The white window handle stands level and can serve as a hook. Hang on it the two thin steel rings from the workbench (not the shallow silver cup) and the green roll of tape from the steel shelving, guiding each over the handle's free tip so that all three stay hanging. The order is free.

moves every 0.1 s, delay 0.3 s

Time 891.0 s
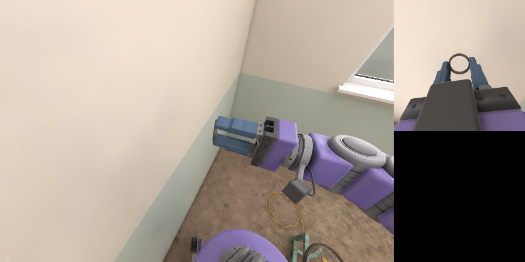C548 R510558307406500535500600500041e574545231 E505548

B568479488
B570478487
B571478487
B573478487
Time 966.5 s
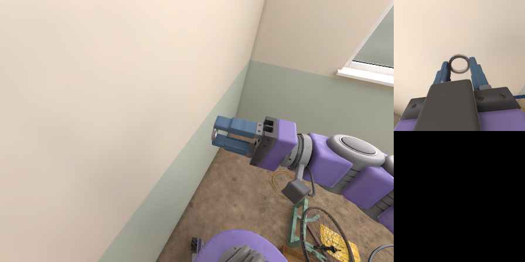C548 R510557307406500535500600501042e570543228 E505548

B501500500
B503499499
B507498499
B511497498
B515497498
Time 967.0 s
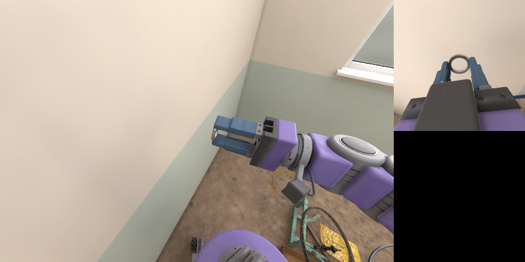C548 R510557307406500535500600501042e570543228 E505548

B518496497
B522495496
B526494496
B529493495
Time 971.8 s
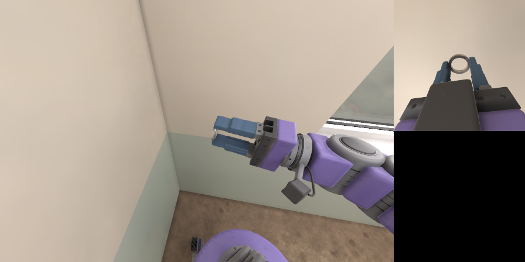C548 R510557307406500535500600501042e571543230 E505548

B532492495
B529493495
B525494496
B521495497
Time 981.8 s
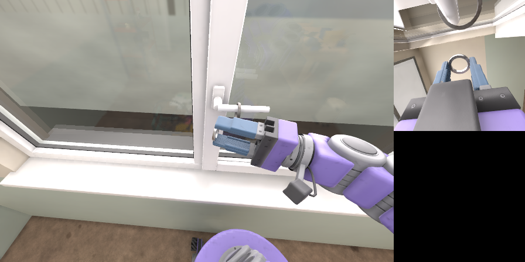C548 R513557306406500535500600501042e572543228 E505548

R543500497500498500500e529505504
R542500497500498500500e532512502
R543500497e534518500
R542501498500498500500e531514504
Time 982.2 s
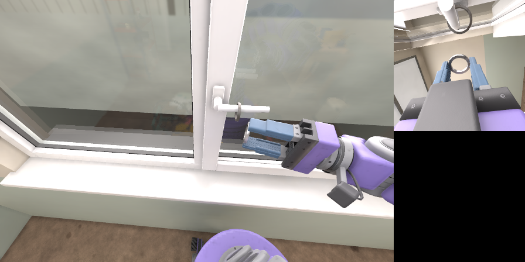C548 R528558305406500533500600500042e579542229 E505548

R541501501
R535500513500498500500
R527499525500497500500e526503534
R514500536500496500500e523507540
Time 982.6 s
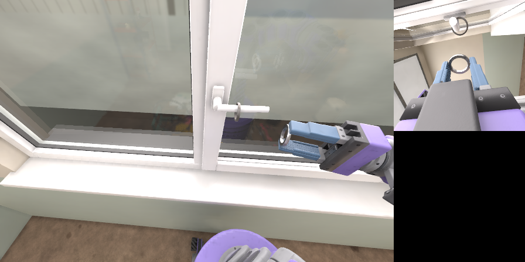C548 R549559304405500531500600500042e595548231 E505548

R504500540500497501500
R498499534500498500500
R497498525
R497498512500500500500
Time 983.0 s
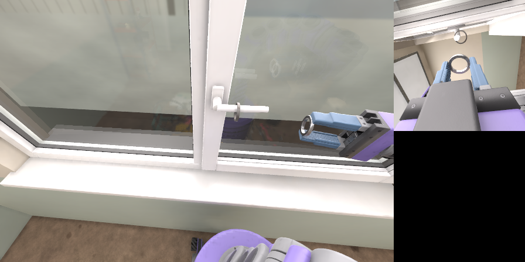C548 R560559315403500526500600500042e604550247 E505548

R497498503
hold
hold
hold
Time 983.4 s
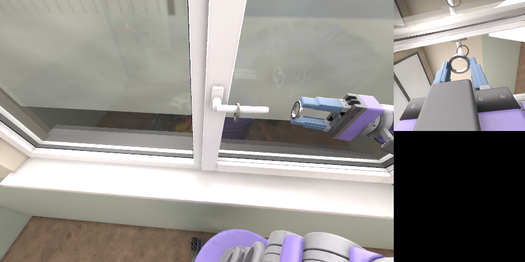C548 R560559324403500525500600500042e605549254 E505548

hold
R498498498
R497498498
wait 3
R493499498
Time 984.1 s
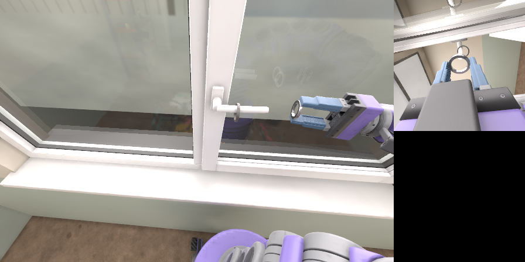C548 R560559324403500525500600500042e605549254 E505548

R486499498
R480499498
R478499498
R477499498500501500500
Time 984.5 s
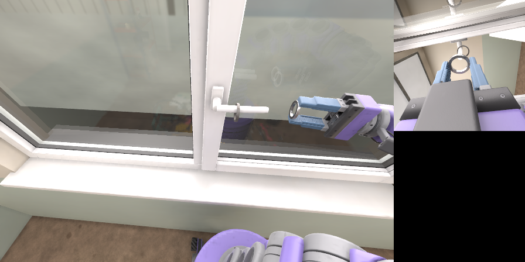C548 R557559324403500525500600500042e604549254 E505548

R476498498
R477498499501501500500
R476498500
R476499500
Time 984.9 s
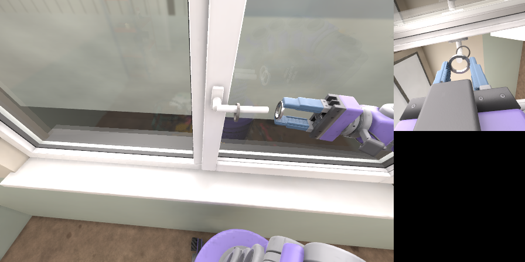C548 R548559324403500525500600500042e601549252 E505548

R476500501
R477502500
R478503500
R482503500
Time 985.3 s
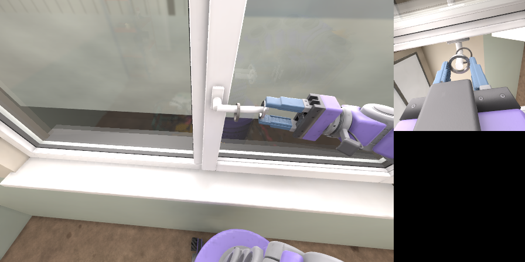C548 R537559324403499525500600500042e596549251 E505548

R487502500
R493500500
R497499499
hold
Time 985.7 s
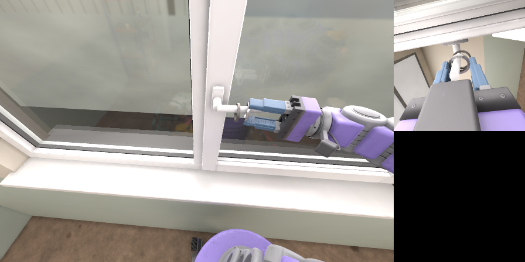C548 R530561324403500525500600500042e594549251 E505548

hold
hold
hold
R499499500
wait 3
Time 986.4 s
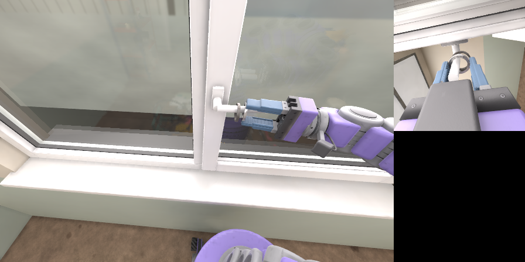C548 R529561324403500525500600500042e594549251 E505548

R499499499500500500519
hold
hold
hold
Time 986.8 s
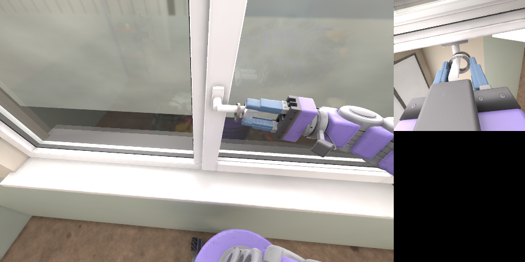C548 R529561325403500525500600500042e594549251 E505548

R500499497
R506499491
R511499484
R512499473
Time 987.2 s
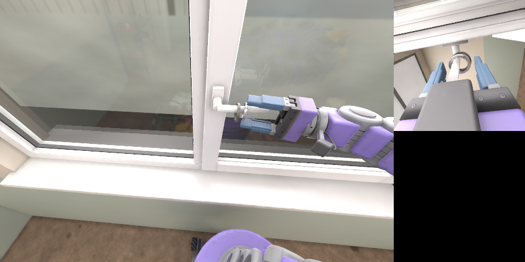C548 R529561325403500525500600500061e594549251 E505548

R508499465
R496498464500500500500e485496467
R484497470500501500500e474488472
R472496482499502499500e471489479
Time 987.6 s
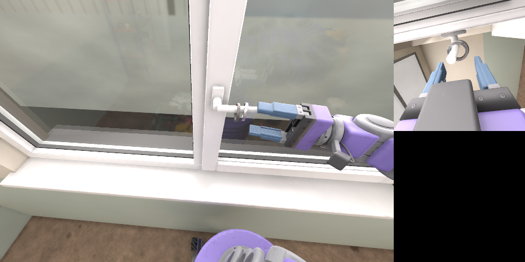C548 R534561314403499526500600501061e593551241 E505548

R463494493500503499500e473495485
R461494499500504500500
R462494498500504500500
R469495498e474493492
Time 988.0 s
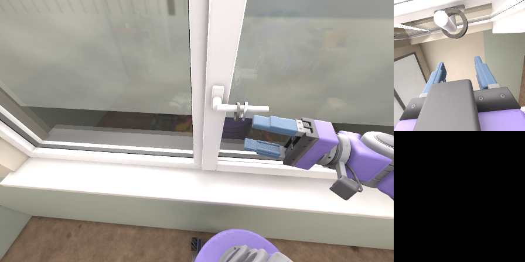C548 R526560307404500529500600500061e585547232 E505548

R476496498500502500500e475489496
R488498501e484492498
R497499500e495497499
hold
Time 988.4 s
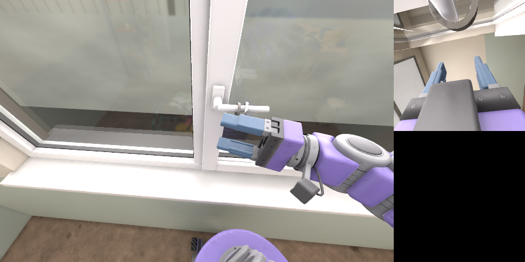C548 R510558306406500534500600500061e572545228 E505548

hold
hold
hold
R501499500
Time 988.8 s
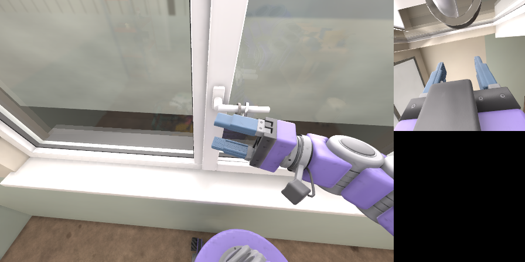C548 R510558306406500535500600500061e571544228 E505548

hold
R501499500
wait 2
B500502500
B500508500
B500517500
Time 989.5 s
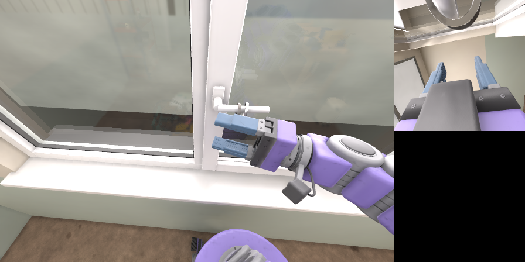C548 R510558307406500534500600500061e571544228 E505548

B500527500
B500536500
B500544500
B500550501
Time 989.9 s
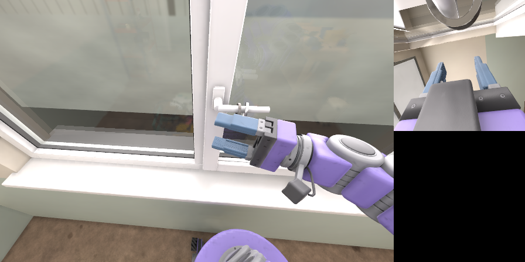C548 R509558307406499534499600500061e566544229 E505548

B500556501
B500561500
B500564500
B500568501
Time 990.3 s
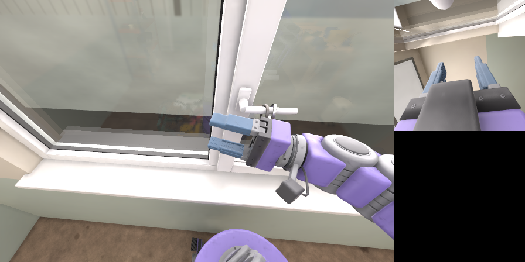C548 R507558307406500534500600500061e564544229 E505548

B500569501
B500570500
B500568500
B500566500
